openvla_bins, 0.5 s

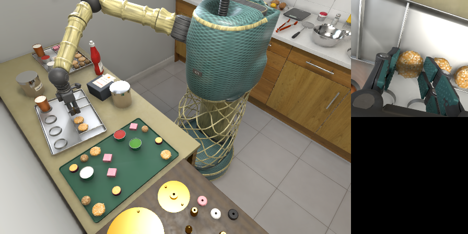R -571 -48 1210, -7 62 78, 56 67 -48, 46. Base. Camera 938, 2 -67 -74

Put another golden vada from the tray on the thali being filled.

128 130 129 128 128 128 104 128 128 128
